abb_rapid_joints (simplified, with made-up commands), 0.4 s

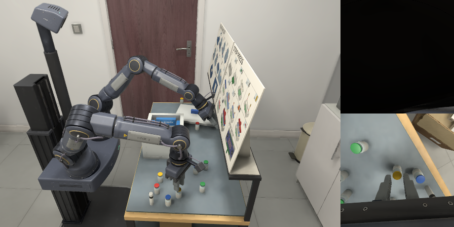R joints 19 32 18 71 -30 78 33, 538 -340 79, 0 0 -100, -50 -87 0, 24. L joints -18 49 -8 67 -20 27 8, 728 72 83, 65 -17 -74, -25 -97 0, 36. Torso joints 432. Base. Camera 559 -954 774, -7 85 -52, 100 7 -2
T_ROB_R: MoveAbsJ [19.2,32.5,18.1,71.4,-30.3,77.9,32.6], v10, fine, tool0;
T_ROB_R: g_MoveTo 23.8;
T_ROB_L: MoveAbsJ [-18.4,49.0,-8.2,66.8,-20.5,27.3,8.3], v10, fine, tool0;
T_ROB_L: g_MoveTo 36.0;
Set_torso [431.7];
Set_base [0.0,0.0,0.0];

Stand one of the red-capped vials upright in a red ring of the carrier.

T_ROB_L: MoveAbsJ [-16.7,51.6,-7.1,63.7,-20.0,27.8,7.0], v50, fine, tool0;
